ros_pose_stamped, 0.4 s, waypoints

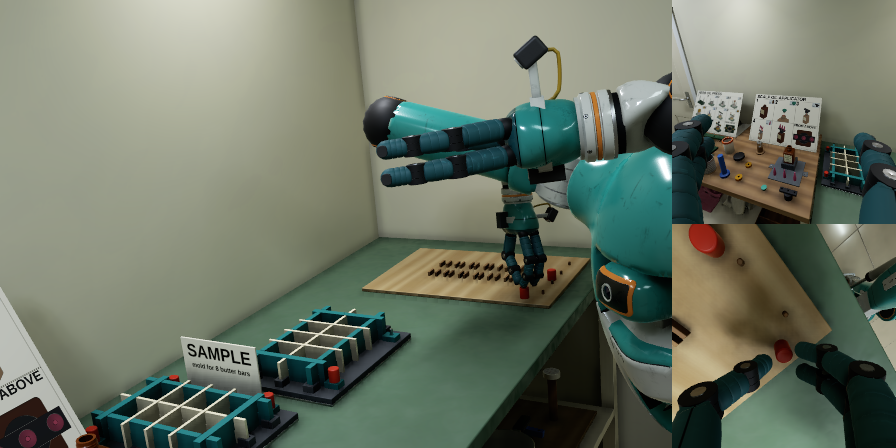R 29 -498 848, 8 16 -98, -6 99 16, 21, tips 0 -20 145, 12 18 146, -12 18 146. L 512 169 1260, 86 -50 -7, -51 -86 -8, 126, tips 0 75 145, 12 -74 147, -12 -74 147. Base. Camera 789 851 1394, -27 -93 -25, -94 31 -11
right_pose: {position: {x: 0.0289, y: -0.4984, z: 0.8479}, orientation: {x: -0.027, y: 0.995, z: 0.081, w: 0.041}}
right_gripper: {position: 0.0206}
right_thumb: {thumb_x: 0.0000, thumb_y: -0.0196, thumb_z: 0.1452}
right_index: {index_x: 0.0115, index_y: 0.0179, index_z: 0.1461}
right_middle: {middle_x: -0.0115, middle_y: 0.0184, middle_z: 0.1464}
left_pose: {position: {x: 0.5119, y: 0.1694, z: 1.2601}, orientation: {x: 0.697, y: -0.220, z: 0.666, w: 0.150}}
left_gripper: {position: 0.1261}
left_thumb: {thumb_x: 0.0000, thumb_y: 0.0751, thumb_z: 0.1454}
left_index: {index_x: 0.0115, index_y: -0.0741, index_z: 0.1465}
left_middle: {middle_x: -0.0115, middle_y: -0.0741, middle_z: 0.1465}
base: {forward: 0.0000, left: 0.0000, turn_left: 0.000}

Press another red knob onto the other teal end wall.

right_pose: {position: {x: 0.0289, y: -0.4984, z: 0.8299}, orientation: {x: -0.028, y: 0.995, z: 0.085, w: 0.041}}
right_gripper: {position: 0.0207}
right_thumb: {thumb_x: 0.0000, thumb_y: -0.0197, thumb_z: 0.1451}
right_index: {index_x: 0.0115, index_y: 0.0181, index_z: 0.1461}
right_middle: {middle_x: -0.0115, middle_y: 0.0186, middle_z: 0.1464}
left_pose: {position: {x: 0.5115, y: 0.1703, z: 1.2605}, orientation: {x: 0.698, y: -0.220, z: 0.665, w: 0.150}}
base: {forward: 0.0001, left: 0.0001, turn_left: 0.000}
